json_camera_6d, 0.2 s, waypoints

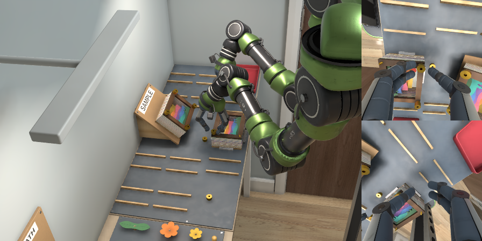R 171 -108 1722, 8 77 63, 74 -46 48, 26, tips 0 -22 145, 12 21 147, -12 21 147. L 114 27 1594, 8 77 64, -97 -9 22, 24, tips 0 21 145, 12 -20 147, -12 -20 147. Base. Camera 1128, -8 -77 -63
{"right": {"position": [0.171, -0.108, 1.722], "rotation": [-0.663, -0.433, 0.611, 0.745, -0.464, 0.479], "gripper": 0.026, "thumb": [0.000, -0.022, 0.145], "index": [0.012, 0.021, 0.147], "middle": [-0.012, 0.021, 0.147]}, "left": {"position": [0.114, 0.027, 1.594], "rotation": [-0.226, 0.638, -0.736, -0.971, -0.088, 0.222], "gripper": 0.024, "thumb": [0.000, 0.021, 0.145], "index": [0.012, -0.020, 0.147], "middle": [-0.012, -0.020, 0.147]}, "base": [0.000, 0.000, 0.000]}

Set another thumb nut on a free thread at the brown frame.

{"right": {"position": [0.171, -0.108, 1.722], "rotation": [-0.663, -0.433, 0.611, 0.745, -0.464, 0.479], "gripper": 0.026, "thumb": [0.000, -0.023, 0.146], "index": [0.012, 0.021, 0.147], "middle": [-0.012, 0.021, 0.147]}, "left": {"position": [0.111, 0.029, 1.569], "rotation": [-0.226, 0.637, -0.737, -0.971, -0.087, 0.223], "gripper": 0.025, "thumb": [0.000, 0.022, 0.145], "index": [0.012, -0.021, 0.147], "middle": [-0.012, -0.021, 0.147]}, "base": [0.000, 0.000, 0.000]}
